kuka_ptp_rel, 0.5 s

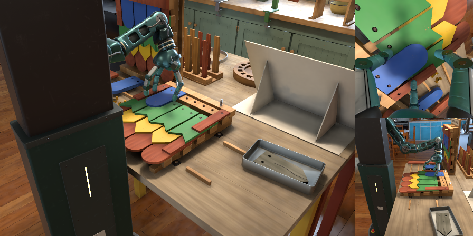R joints 83 26 81 -34 -103 -135, 70 -395 95, -4 35 -93, 80 57 18, 103, tips 0 -60 152, 51 30 153, -52 30 153. Torso joints 758. Base. Camera -787 204 633, 66 -53 -53, -62 -79 1

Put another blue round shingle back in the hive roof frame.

PTP_REL {A1 -12.54, A2 0.16, A3 3.08, A4 -2.02, A5 -7.17, A6 11.92}
GRIP(102.4)
